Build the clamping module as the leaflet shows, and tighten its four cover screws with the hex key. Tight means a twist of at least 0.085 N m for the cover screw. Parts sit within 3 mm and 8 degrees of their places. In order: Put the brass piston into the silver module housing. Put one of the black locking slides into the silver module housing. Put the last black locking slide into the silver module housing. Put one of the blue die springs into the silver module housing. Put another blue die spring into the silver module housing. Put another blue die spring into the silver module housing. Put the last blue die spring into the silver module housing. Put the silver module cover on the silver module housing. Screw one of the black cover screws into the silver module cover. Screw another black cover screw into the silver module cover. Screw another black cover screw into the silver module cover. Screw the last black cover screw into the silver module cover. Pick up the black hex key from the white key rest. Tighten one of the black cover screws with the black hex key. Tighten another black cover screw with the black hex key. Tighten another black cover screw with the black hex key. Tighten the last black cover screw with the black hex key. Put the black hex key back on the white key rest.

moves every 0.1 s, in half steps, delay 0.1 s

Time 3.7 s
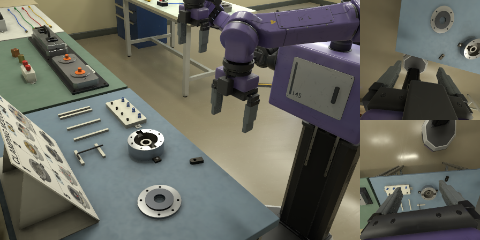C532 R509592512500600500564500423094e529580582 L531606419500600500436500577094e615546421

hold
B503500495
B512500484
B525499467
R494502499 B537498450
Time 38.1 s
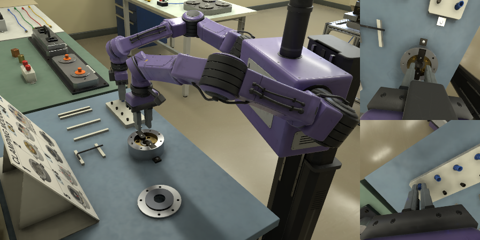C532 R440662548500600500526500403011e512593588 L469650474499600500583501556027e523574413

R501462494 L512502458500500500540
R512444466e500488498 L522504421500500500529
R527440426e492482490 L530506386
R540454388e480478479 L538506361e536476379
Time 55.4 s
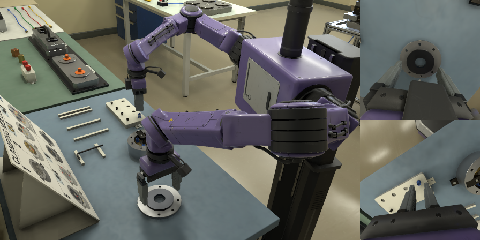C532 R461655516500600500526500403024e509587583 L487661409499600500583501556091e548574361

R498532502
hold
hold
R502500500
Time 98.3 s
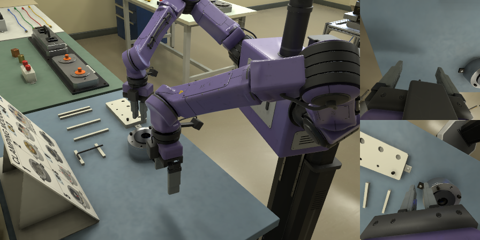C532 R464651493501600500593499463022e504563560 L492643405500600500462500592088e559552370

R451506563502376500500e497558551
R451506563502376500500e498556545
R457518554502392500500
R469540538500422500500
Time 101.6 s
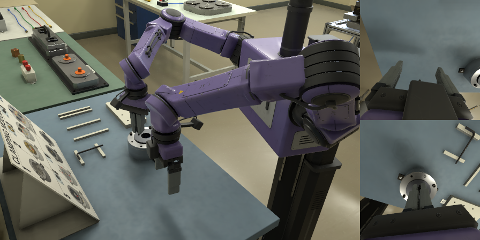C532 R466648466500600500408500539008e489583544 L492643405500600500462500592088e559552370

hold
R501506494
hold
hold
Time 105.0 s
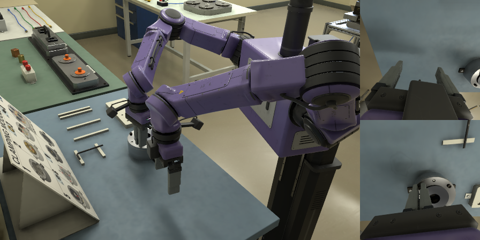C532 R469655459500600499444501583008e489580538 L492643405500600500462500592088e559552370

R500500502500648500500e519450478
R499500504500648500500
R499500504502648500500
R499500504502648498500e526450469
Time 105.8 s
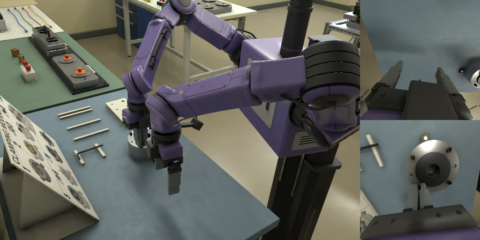C532 R469655458500600499584500555008e497563529 L492643405500600500462500592088e559552370

R501500506502648500500
R501500506502648498500
R503498505502648498500e543464448
R503498505502648498500
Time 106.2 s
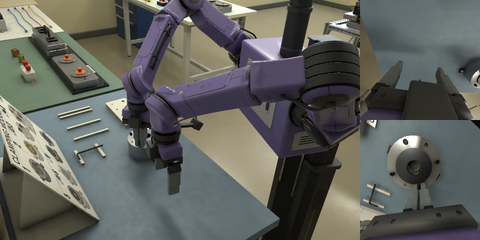C532 R469655458500600499593500463008e503556522 L492643405501600500462500592088e559552370

R503498505502648500500
R503498505502648500500
R503498505502648500500e545478445
R503498505502648498500
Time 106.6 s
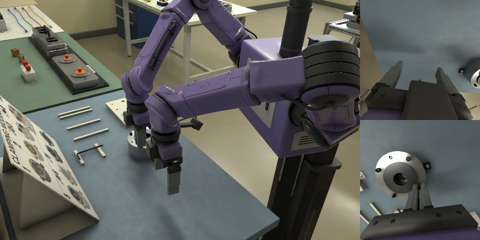C532 R469655458500600499533499406008e511551513 L492643405501600500462500592088e559552370

R503498503500648498500
R503498503500648500500e534492460
R503498503502640500500e519496478
R503498503502600500500
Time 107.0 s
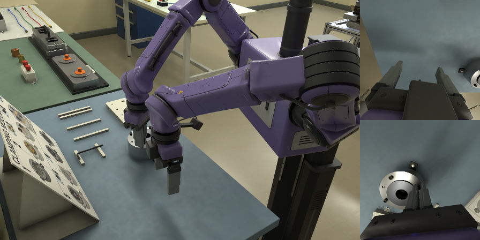C532 R469655459500600499451500413008e517549504 L492643405501600500462500592088e559552370

R502498502500554500500
R502498502500518500500
hold
hold
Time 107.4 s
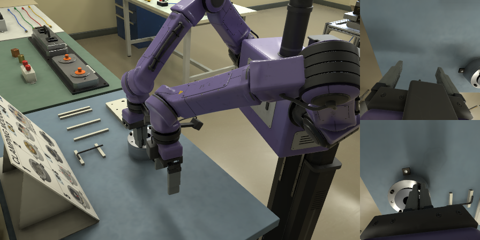C532 R469655459500600499418500443008e519549503 L492643405500600500462500592088e559552370

hold
R500500502500500500500
hold
hold
hold
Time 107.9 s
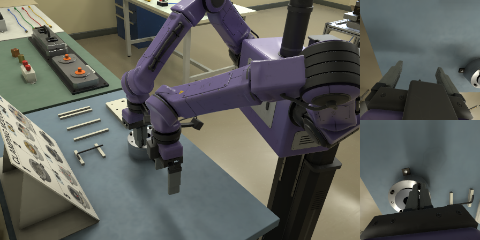C532 R469655459500600499417500444008e519549503 L492643405500600500462500592088e559552370

R500500500500498500514
R500500500500498500508
R502500500
hold
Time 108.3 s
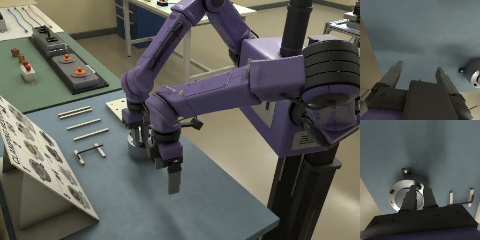C532 R469655459500600499417499444020e519549503 L492643405500600500462500592088e559552370

R502496500500492500500
R502490500500474500500
R500482500500448500506
R496476501500418500500
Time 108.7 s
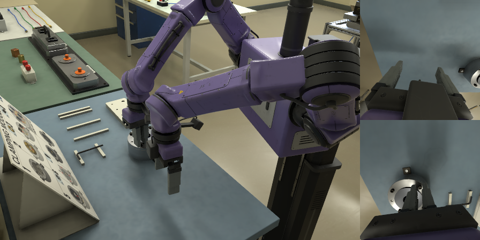C532 R469654459500600499422500438018e518548504 L492643405500600500462500592088e559552370

R489474502500396500500
R478480505500382500500
R470490507502378498500e449524554
R463498508502378500500e443534551
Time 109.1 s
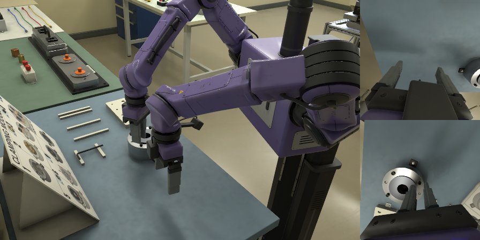C532 R467651459500600499469499405022e515548510 L492643405500600500462500592088e559552370

R459502509500378500500
R457502509500378500500
R457502511500378500500
R457504509500378500500
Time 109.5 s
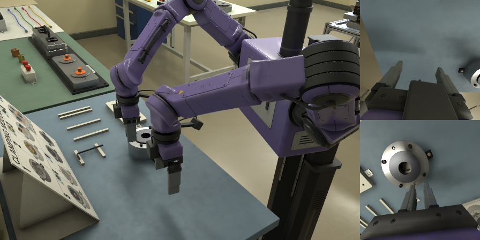C532 R461651460500600500530500405022e505554519 L492643405500600500462500592088e559552370

R457504511500378500500e457550537
R457504509500378500500e459554536
R457504511500380500500e462554532
R457504509500380502500e468552525
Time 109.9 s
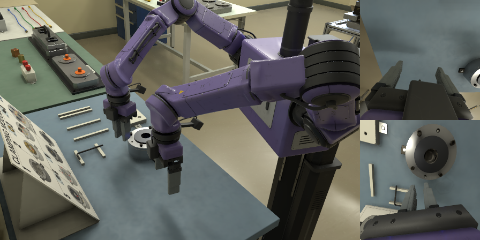C532 R453651462501600500589500454022e498562525 L492643405500600500462500592088e559552370

R457504509500378502500e470552522
R457504509500378502500
R457504509500378500500
R457504509500378500500
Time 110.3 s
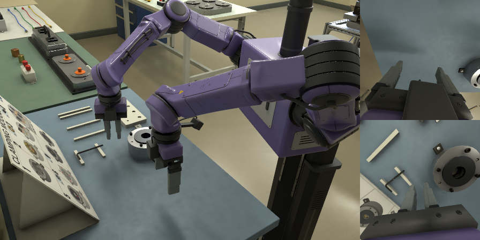C532 R446652463500600500597500522022e493571529 L492643405500600500462500592088e559552370

R457504509500378500500
R457504509500378500500e483550504
R457504509500378500500e485550503
R457504511500378502500e485548501
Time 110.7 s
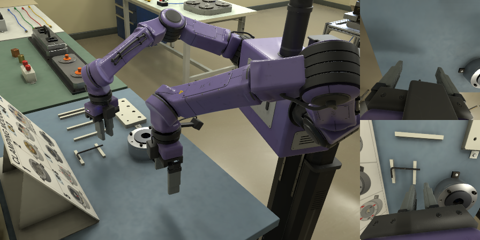C532 R439652465500600500560499580022e489579529 L492643405500600500462500592088e559552370

R457504511500378502500e488546497
R459506509500378502500
R461508508500380500500
R466516507500384500500
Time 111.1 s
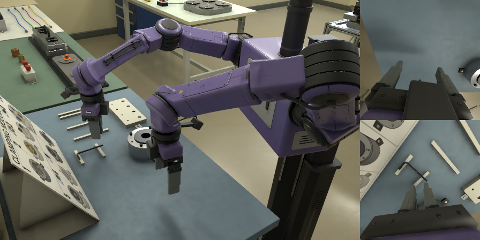C532 R432653466500600500494500600022e487587529 L492643405500600500462500592088e559552370

R470526505500402500500
R476540505500436502500
R485544503
R491534502
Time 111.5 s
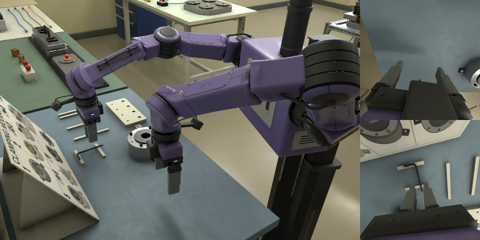C532 R427658467500600500446500584022e486593526 L492643405500600500462500592088e559552370

hold
R500504500500500500500
hold
hold
R500514498
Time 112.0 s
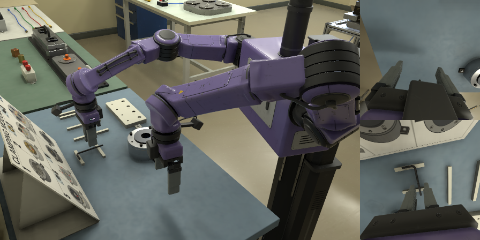C532 R426661467500600500444500583022e486595525 L492643405500600500462500592088e559552370

R503530495
R503542495
R503540497e497526495
R500528498
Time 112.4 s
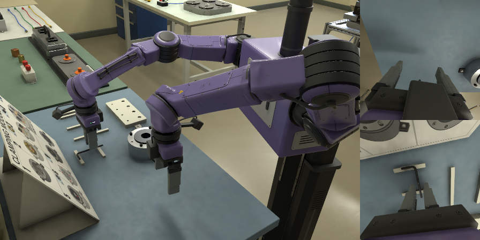C532 R426665467500600500444500583022e486597525 L492643405500600500462500592088e559552370

R500514500
hold
hold
R500500500500500500478
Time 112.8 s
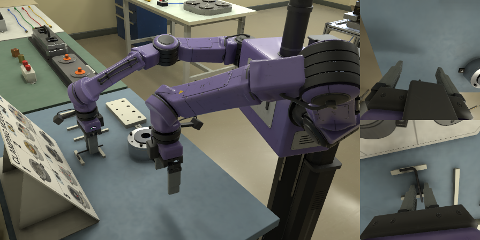C532 R426668467500600500444500583022e486600524 L492643405500600500462500592088e559552370

hold
hold
hold
R500496500498498500500 L497498503500500500460
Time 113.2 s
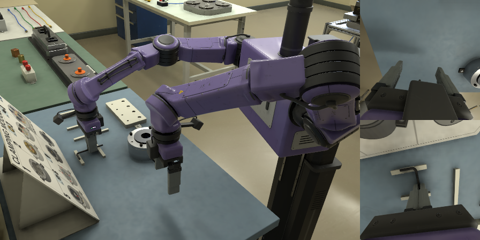C532 R426668467500600500444500583005e486600524 L492643405500600500462500592088e559552370

R500480498492490500500 L488492516506504499460
R503458497481478504500 L475484537516510500460
R522428495461456510500 L451468571533520499478
R548404495443436516500 L430452601549530501500e449548490
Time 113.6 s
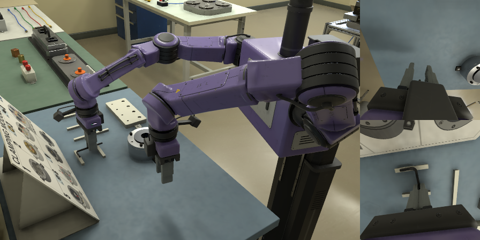C532 R426666466499600496440503580005e486599527 L490642407501600503463497593031e558553370

R586398499433424524500 L415440622559536503500e433562495
R612406503432424530500 L411438627562536506500e428568502
R605430506444438528500 L425446606552528506500
R585450503460456524500 L443460577541520507500
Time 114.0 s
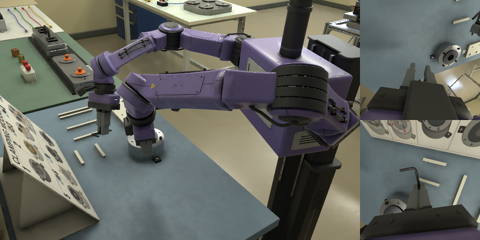C532 R440649466495591458411515544005e489596554 L476633427504594535483466592026e548561370

R564466500471468518500e533552569 L459470554531514507500e478524505
R554472496476474517500e530592548 L465476545527512506500e472530508
R552474497476476515500e532636530 L467476546523512505500e471530512
R549474501476476517500e539666509 L463476555525514506500
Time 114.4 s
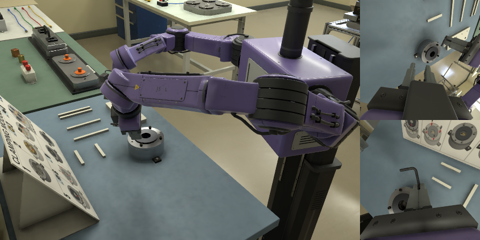C532 R451643466495581442403510523005e496604569 L469627437505586551492449586026e541567372

R546474506477478519500e547678484 L454474576535518510500
R537478508481484518500e547656472 L450480595542518512500
R523484507487492511500e534602475 L457502597535514510500
R511492505e518550486 L474526588
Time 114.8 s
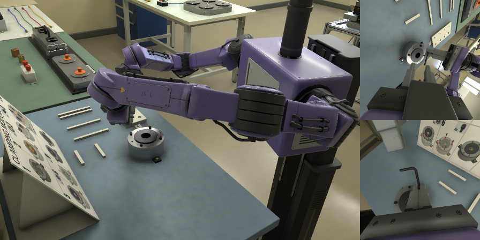C532 R458639466494573432401503511005e503630569 L462624448506577564502436577026e534574376

Re505516495 L490542572
R504498499 L500542555
L503530531
hold
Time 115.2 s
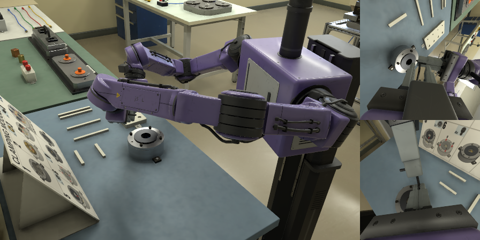C532 R460638467494571430401501510005e505637567 L459630462507571570506430571026e528580382

hold
L500500500
hold
L500498500502500500474
hold
